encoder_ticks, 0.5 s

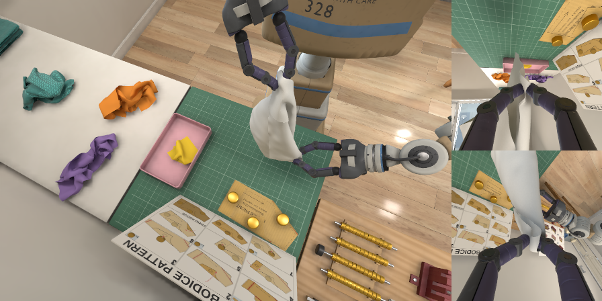R joints 137 38 -93 105 -68 27 62, 424 -138 1207, 37 45 -81, -41 86 29, 0, tips 0 -3 146, 0 11 149. L joints 90 21 -97 78 -32 25 -19, 474 -33 979, 2 -82 -57, 100 2 0, 0, tips 0 6 148, 0 -10 149. Torso joints 485. Base. Camera 674 -141 1522, -32 -15 -94, -24 97 -7
3611,2475,988,3239,1272,2361,2753,0,0,-3,146,0,11,149,3070,2285,946,2941,1688,2331,1833,0,0,6,148,0,-10,149,485,0,0,2048

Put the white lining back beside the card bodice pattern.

3607,2438,997,3220,1279,2353,2775,0,0,19,133,0,-26,126,3031,2283,936,2961,1754,2292,1841,0,0,-19,133,0,27,126,484,0,0,2048
